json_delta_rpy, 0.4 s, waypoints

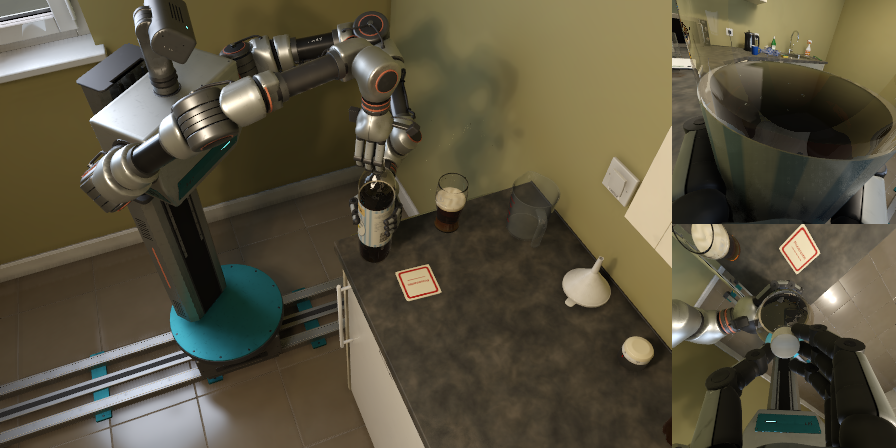R 592 52 338, -1 0 -100, 15 -99 0, 20, tips 0 -18 145, 23 17 146, 0 20 147, -23 12 145. L 607 23 158, 28 -95 -11, -95 -29 8, 58, tips 0 41 144, 23 -32 145, 0 -35 146, -23 -39 146. Base. Camera 1011 -816 1250, -34 55 -76, 87 48 -4

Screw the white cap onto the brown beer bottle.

{"right": {"position": {"x": -0.9, "y": 0.2, "z": 1.0}, "rotation": {"roll": -0.1, "pitch": -0.5, "yaw": -6.5}, "grip": 0.03, "thumb": {"thumb_x": 0.0, "thumb_y": 11.1, "thumb_z": -4.1}, "index": {"index_x": 0.0, "index_y": -7.0, "index_z": -2.0}, "middle": {"middle_x": 0.0, "middle_y": -10.6, "middle_z": -3.5}, "ring": {"ring_x": 0.0, "ring_y": -1.0, "ring_z": 0.0}}, "left": {"position": {"x": 0.2, "y": -0.3, "z": 1.1}, "rotation": {"roll": 0.1, "pitch": -0.2, "yaw": 0.6}, "grip": 0.34, "thumb": {"thumb_x": 0.0, "thumb_y": -24.0, "thumb_z": -4.3}, "index": {"index_x": 0.0, "index_y": 10.8, "index_z": -1.4}, "middle": {"middle_x": 0.0, "middle_y": 13.4, "middle_z": -1.9}, "ring": {"ring_x": 0.0, "ring_y": 15.0, "ring_z": -1.9}}, "base": {"forward": -0.1, "left": 0.0, "turn_left": 0.0}}
